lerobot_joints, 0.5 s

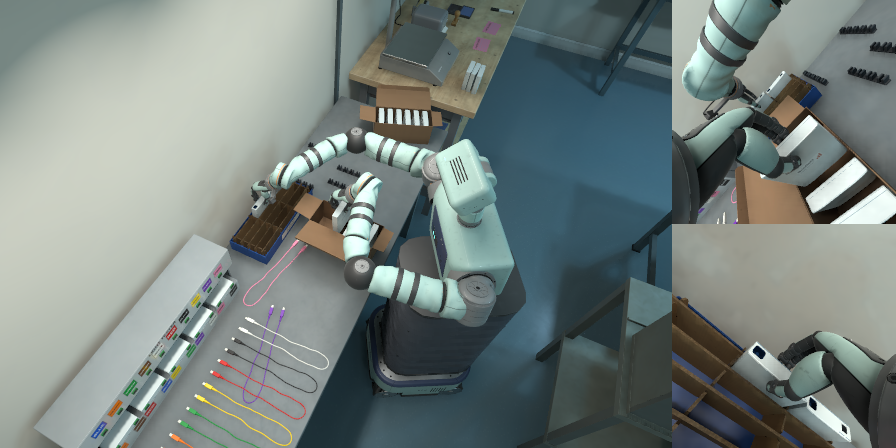R joints 82 55 -71 73 78 -83 99, 676 -298 105, 4 3 -100, 85 -53 1, 18, tips 12 24 105, 20 53 106, 6 54 105. L joints 103 9 -68 93 90 -102 106, 389 -199 177, -3 2 -100, -86 52 4, 18, tips 13 -24 104, 20 -55 105, 6 -55 105. Torso joints 238. Base. Camera 492 697 1348, -6 -58 -81, -100 5 3
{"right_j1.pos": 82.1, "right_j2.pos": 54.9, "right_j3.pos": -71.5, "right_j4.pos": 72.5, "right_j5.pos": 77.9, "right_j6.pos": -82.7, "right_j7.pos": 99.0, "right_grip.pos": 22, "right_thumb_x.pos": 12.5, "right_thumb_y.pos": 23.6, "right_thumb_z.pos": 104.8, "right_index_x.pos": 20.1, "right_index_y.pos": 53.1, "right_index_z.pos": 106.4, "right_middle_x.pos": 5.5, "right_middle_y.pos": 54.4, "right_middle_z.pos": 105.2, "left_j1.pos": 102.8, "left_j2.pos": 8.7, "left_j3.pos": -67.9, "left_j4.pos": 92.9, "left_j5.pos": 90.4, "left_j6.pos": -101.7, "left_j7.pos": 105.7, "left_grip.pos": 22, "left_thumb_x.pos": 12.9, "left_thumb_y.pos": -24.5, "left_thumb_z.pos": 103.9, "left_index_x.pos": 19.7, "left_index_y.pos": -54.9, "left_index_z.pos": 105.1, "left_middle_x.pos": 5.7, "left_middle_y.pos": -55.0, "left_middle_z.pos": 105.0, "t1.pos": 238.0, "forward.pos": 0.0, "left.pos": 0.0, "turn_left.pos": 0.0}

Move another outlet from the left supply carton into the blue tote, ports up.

{"right_j1.pos": 81.2, "right_j2.pos": 54.5, "right_j3.pos": -71.6, "right_j4.pos": 72.2, "right_j5.pos": 76.6, "right_j6.pos": -81.5, "right_j7.pos": 99.1, "right_grip.pos": 25, "right_thumb_x.pos": 12.5, "right_thumb_y.pos": 22.5, "right_thumb_z.pos": 104.8, "right_index_x.pos": 19.5, "right_index_y.pos": 55.2, "right_index_z.pos": 106.3, "right_middle_x.pos": 5.2, "right_middle_y.pos": 56.4, "right_middle_z.pos": 105.1, "left_j1.pos": 101.2, "left_j2.pos": 17.8, "left_j3.pos": -60.1, "left_j4.pos": 96.5, "left_j5.pos": 94.4, "left_j6.pos": -98.5, "left_j7.pos": 103.9, "left_grip.pos": 4, "left_thumb_x.pos": 13.9, "left_thumb_y.pos": -37.0, "left_thumb_z.pos": 100.1, "left_index_x.pos": 19.1, "left_index_y.pos": -48.7, "left_index_z.pos": 103.8, "left_middle_x.pos": 4.6, "left_middle_y.pos": -49.3, "left_middle_z.pos": 102.1, "t1.pos": 238.0, "forward.pos": 0.0, "left.pos": 0.0, "turn_left.pos": 0.0}
